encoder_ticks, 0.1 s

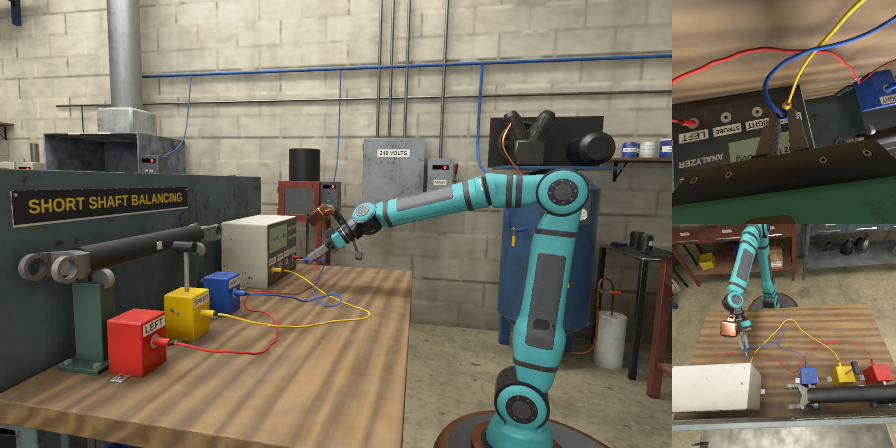R joints 12 -10 116 44 30 -54, 711 -55 100, 79 19 -58, -22 98 1, 12. Base. Camera 356 1171 351, 22 -97 -11, -98 -22 2
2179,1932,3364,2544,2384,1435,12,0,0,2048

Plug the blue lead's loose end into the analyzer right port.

2181,1959,3341,2412,2315,1609,0,0,0,2048
